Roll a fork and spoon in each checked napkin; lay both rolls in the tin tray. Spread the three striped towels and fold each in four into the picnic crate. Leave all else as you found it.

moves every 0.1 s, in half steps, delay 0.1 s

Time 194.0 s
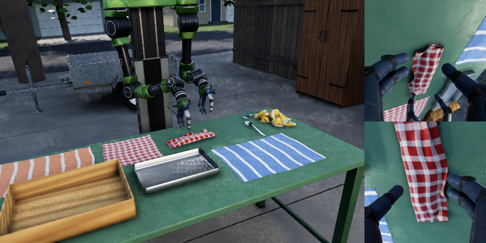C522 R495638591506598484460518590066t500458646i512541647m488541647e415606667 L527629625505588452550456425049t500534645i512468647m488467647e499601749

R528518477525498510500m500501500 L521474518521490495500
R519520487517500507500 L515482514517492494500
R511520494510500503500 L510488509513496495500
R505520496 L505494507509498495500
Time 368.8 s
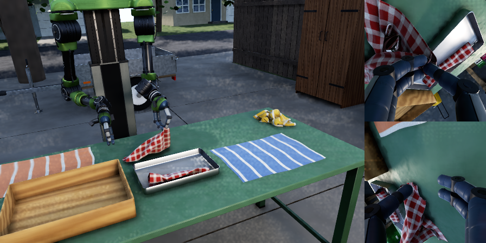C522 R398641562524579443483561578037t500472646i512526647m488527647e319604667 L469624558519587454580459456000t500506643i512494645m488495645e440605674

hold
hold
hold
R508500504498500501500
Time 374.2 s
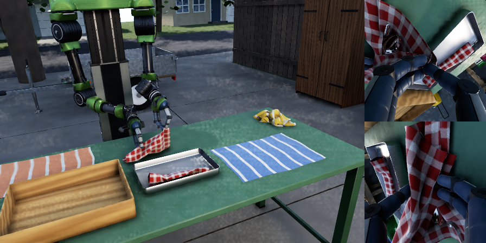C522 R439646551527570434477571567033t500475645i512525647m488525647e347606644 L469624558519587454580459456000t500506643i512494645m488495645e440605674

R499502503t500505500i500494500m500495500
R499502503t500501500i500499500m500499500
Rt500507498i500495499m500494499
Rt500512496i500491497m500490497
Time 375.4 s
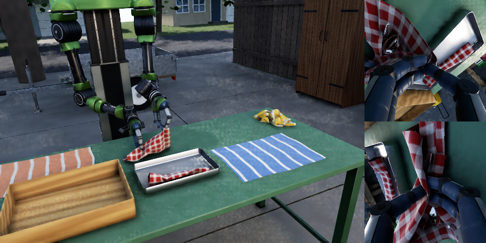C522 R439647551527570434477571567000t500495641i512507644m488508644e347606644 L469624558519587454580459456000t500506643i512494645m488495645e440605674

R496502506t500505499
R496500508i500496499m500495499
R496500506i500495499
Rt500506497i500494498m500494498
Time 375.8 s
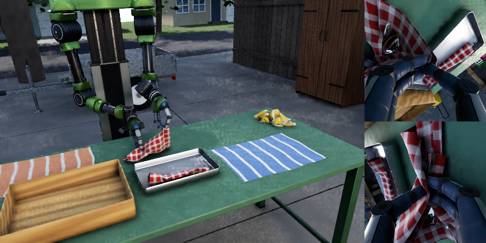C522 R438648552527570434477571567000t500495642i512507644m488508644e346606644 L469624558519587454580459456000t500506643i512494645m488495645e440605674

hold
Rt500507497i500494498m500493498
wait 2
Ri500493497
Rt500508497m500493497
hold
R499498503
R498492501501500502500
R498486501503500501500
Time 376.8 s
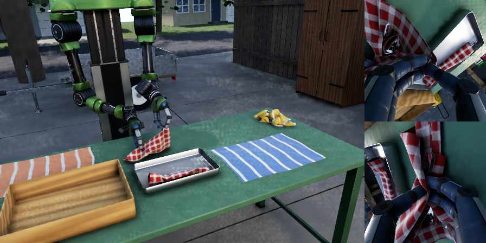C522 R438648552527570434477571567000t500495643i512507645m488507645e346606645 L469624558519587454580459456000t500506643i512494645m488495645e440605674

R497480497t500508496
R495476498503500501500
R495474498503500501500
R495474498503500501500
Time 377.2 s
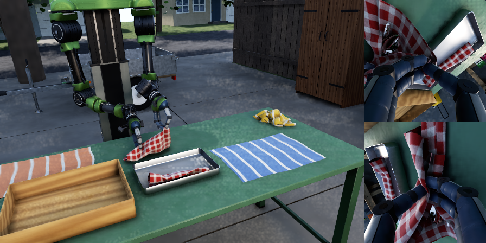C522 R438645552526572435476570568000t500495643i512507645m488507645e346606645 L469624558519587454580459456000t500506643i512494645m488495645e440605674

R495474498504500501500
R495474498
R497476497503500503500
R497478497503500503500
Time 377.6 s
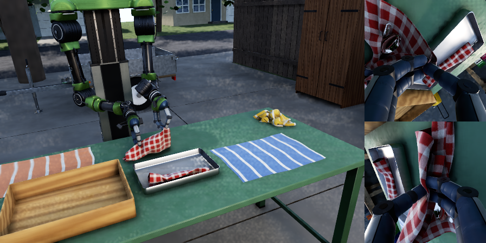C522 R437641551526573437476568569000t500495643i512507645m488507645e345606645 L469624558519587454580459456000t500506643i512494645m488495645e440605674

R497484499
hold
hold
hold
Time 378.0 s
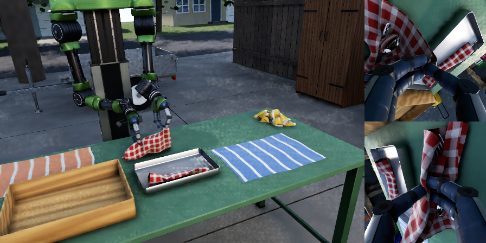C522 R437639551525574438475567570000t500495643i512507645m488507645e346606645 L469624558519587454580459456000t500506643i512494645m488495645e440605674

hold
R499494496502500499500 L501498502500502500500
R497488492504500501500 L500498500501504497500
R495482487510500503500 L502498499503506497500
R495480485510500505500 L502500499503506497500
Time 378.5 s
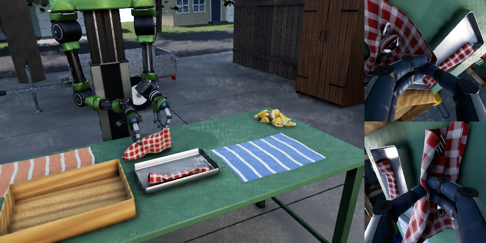C522 R437638550525575439475566571000t500495643i512507645m488507645e346606644 L469623558519587454580459456000t500506643i512494645m488495645e440605674

R494478483513500506500 L502500499503506497500
R494478483513500506500 L502500499503506497500
R492478484513500506500 L502498499503508497500
R494478483512500504500 L502498499504508499500
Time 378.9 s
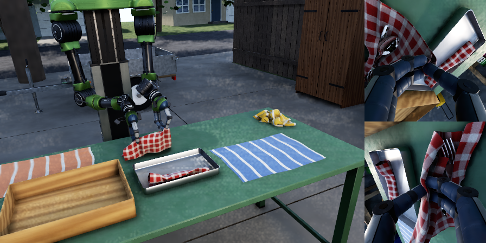C522 R436635547523580444473560575000t500495643i512507645m488507645e348606642 L470624557519587455577458452000t500506643i512494645m488495645e440605674

R494476483512500504500 L503498501504508499500
R494478483512500504500 L502498499503506497500
R495478485510500505500 L502498499503506497500
R496482489510500503500
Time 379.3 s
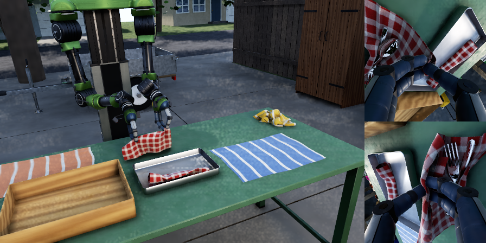C522 R435632544520584450472554579000t500495643i512507645m488507645e351605639 L470624557518588456575459448000t500506643i512494645m488495645e441605674

R495488493 L501500502502504499500
R497492499503500501500
R498496501
L499498503
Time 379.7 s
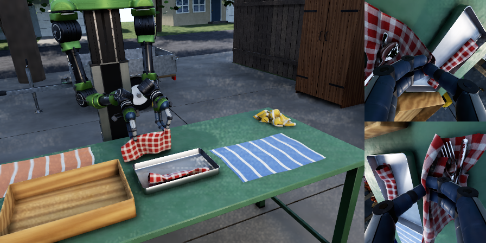C522 R434630543519586453471550581000t500495643i512507645m488507645e353605637 L471624557518588457573459445000t500506643i512494645m488495645e441605673

hold
hold
hold
hold
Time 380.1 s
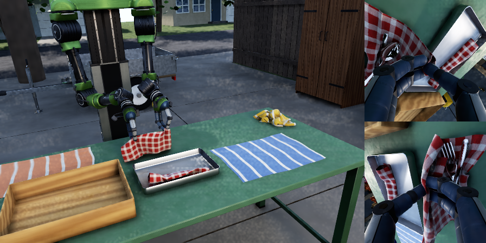C522 R434630543519586453471550581000t500495643i512507645m488507645e353605637 L471624557518588457573459445000t500506643i512494645m488495645e441605673

hold
hold
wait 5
R503502490507500502500 L505502490503500501500
R507504478515500505500 L512506479508498504500
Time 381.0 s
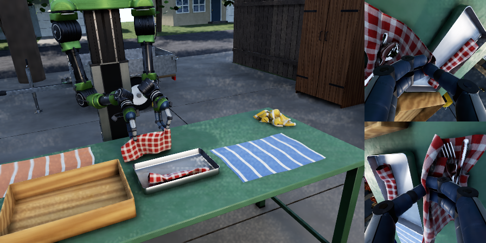C522 R434630543519586453471550581000t500495643i512507645m488507645e353605637 L471624557517588457573459445000t500506643i512494645m488495645e441605673

R513508464522500509500 L519512464513498506500
R518512454530500513500 L526518453518496509500
R519516451534500513500 L528524448520496510500
R518518454537500515500 L526526448523494511500
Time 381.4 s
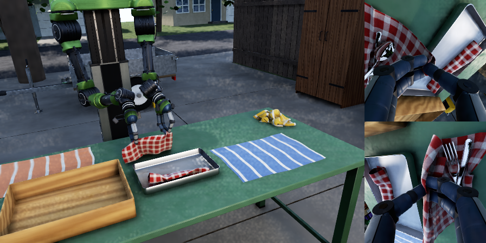C522 R436632537514593465468538587000t500495643i512507645m488507645e359602631 L474626551515592464575466443000t500506643i512494645m488495645e442603666

R514522457537500515500 L526530453524494513500
R514526461537500515500 L525532455526492512500
R512530462538500516500 L525538457528492513500
R511532464538500516500 L523542458530490513500
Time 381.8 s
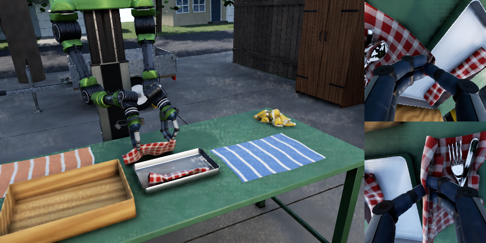C522 R439636530506599486466515593000t500495643i512507645m488507645e369595618 L478632542509597478579479442000t500506643i512494645m488494645e445598651

R509534465538500516500 L524546460528490513500
R510534469537500515500 L521544463526490512500
R508528474532500512500 L517538469520490510500
R506520481524500508500 L513530476517492507500
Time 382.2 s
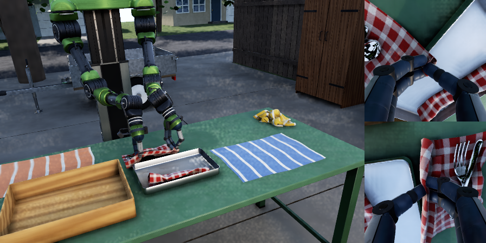C522 R441643525497600508466492594000t500495643i512507645m488507645e379584604 L481640536502600494583495445000t500506643i512494645m488494645e449588636

R500512489
R499504496505500502500 L505506496
hold
hold
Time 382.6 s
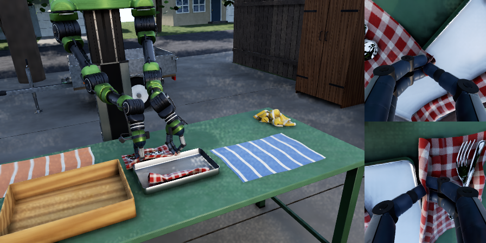C522 R442645523494598516466483592000t500495643i512507645m488507645e384574596 L482643533500600500585500447000t500506643i512494645m488494645e451581628

hold
R496500501
hold
hold
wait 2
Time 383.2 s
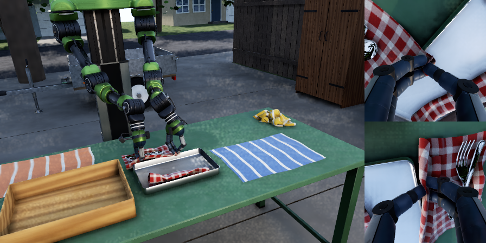C522 R442645523493598516466483592000t500495643i512507645m488507645e384573596 L483643533500600500585500447000t500506643i512494645m488494645e451581628

Rt500505498i500495498m500495498 Lt500494498i500505498m500506498
Rt500498501i500501500m500500499 Lt500501501i500499500m500500499
Rt500493502i500504501m500504501 Lt500507502i500495501m500495501
Rt500492502i500505501m500505501 Lt500508502i500494501m500494501
Rt500493502i500505502
Rt500494501i500504501m500504501 Lt500504501i500496501m500496501
